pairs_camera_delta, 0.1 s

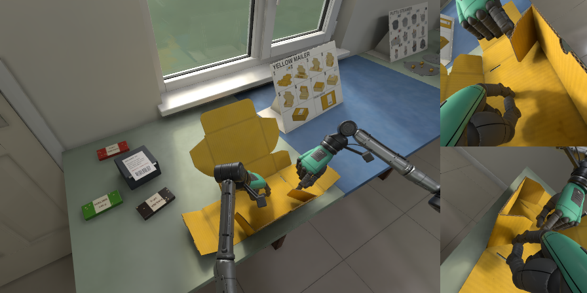R 295 128 791, -9 75 65, -86 27 -44, 0, tips 33 78 94, 28 108 122, 5 40 64, -10 38 59, -22 38 55. L 105 180 758, -5 75 66, -78 39 -49, 0, tips 33 -78 94, 29 -110 122, 5 -40 64, -10 -38 59, -22 -38 54. Base. Camera 679, -2 -71 -70

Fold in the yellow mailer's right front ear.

R: position x=-8 y=+18 z=-7 rotation rx=-0.2 ry=-0.3 rz=-0.1 thumb thumb_x=+0 thumb_y=+1 thumb_z=-1 index index_x=+0 index_y=+3 index_z=-2 middle middle_x=+0 middle_y=+0 middle_z=+0 ring ring_x=+0 ring_y=+0 ring_z=+0 little little_x=+0 little_y=+0 little_z=+0 | L: position x=+0 y=+10 z=+9 rotation rx=-2.1 ry=-1.9 rz=+1.7 thumb thumb_x=+0 thumb_y=+0 thumb_z=+0 index index_x=-2 index_y=+1 index_z=+1 middle middle_x=+0 middle_y=+0 middle_z=+1 ring ring_x=+0 ring_y=+0 ring_z=+0 little little_x=+0 little_y=+1 little_z=+1 | base forward=+0 left=+0 turn_left=+0.0
